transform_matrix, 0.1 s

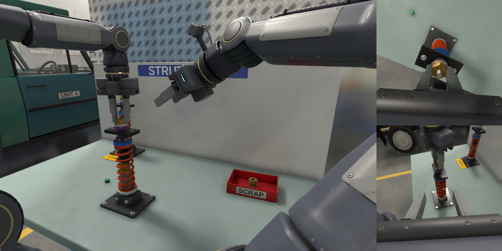R 402 23 371, 26 81 -53, 95 -31 0, 52. L 463 210 295, 0 0 -100, 23 -97 0, 26. Base. Camera -92 -199 455, 91 32 -27, 33 -95 -1
right matrix: 0.163 0.951 0.262 0.402 0.500 -0.309 0.809 0.023 0.851 -0.001 -0.526 0.371; gripper: 0.052
left matrix: 0.972 0.233 0.002 0.463 0.233 -0.972 0.003 0.210 0.002 -0.003 -1.000 0.295; gripper: 0.026
base: 0.000 0.000 0.000

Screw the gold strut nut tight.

right matrix: 0.163 0.951 0.262 0.402 0.501 -0.309 0.809 0.023 0.850 -0.001 -0.527 0.371
left matrix: 0.968 -0.251 0.002 0.464 -0.251 -0.968 0.003 0.210 0.001 -0.003 -1.000 0.295; gripper: 0.000
